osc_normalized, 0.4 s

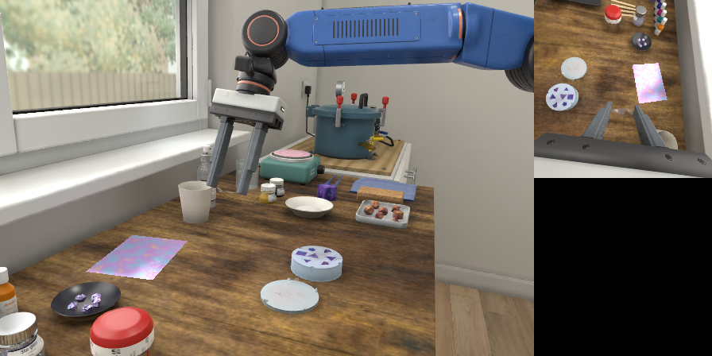R 624 667 114, -21 33 -92, 75 66 7, 51. Camera -45 887 314, 88 -39 -26, -40 -92 4

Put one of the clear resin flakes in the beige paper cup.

[0.570, 0.124, 0.042, 0.039, -0.030, -0.108, 0.23]
